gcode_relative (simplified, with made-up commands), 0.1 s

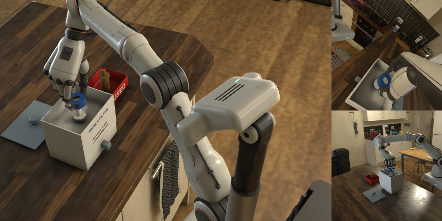R 644 -42 218, 0 0 -100, -28 96 0, 31, tips 21 29 177, 21 100 178, 9 64 89, -15 61 79, -31 60 72. Base. Camera -265 636 1279, 44 -55 -71, -78 -63 0

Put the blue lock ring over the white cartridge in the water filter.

G91 G1 X-0.9 Y0.7 Z-8.8 A0.0 B0.0 C0.0 S16.4
